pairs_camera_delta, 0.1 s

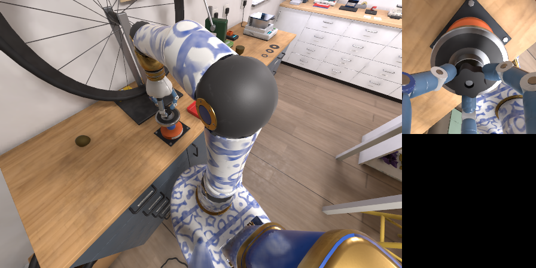R -145 -102 553, -1 57 82, 90 37 -24, 33, tips 0 -24 146, 22 12 146, -21 12 146. Base. Camera 554, 0 -56 -83

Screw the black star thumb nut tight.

position x=+0 y=-2 z=-1 rotation rx=+0.0 ry=-1.4 rz=-2.1 grip=-13 thumb thumb_x=+0 thumb_y=-1 thumb_z=+0 index index_x=+1 index_y=+0 index_z=+0 middle middle_x=+0 middle_y=+1 middle_z=+0 | base forward=+0 left=+0 turn_left=+0.0
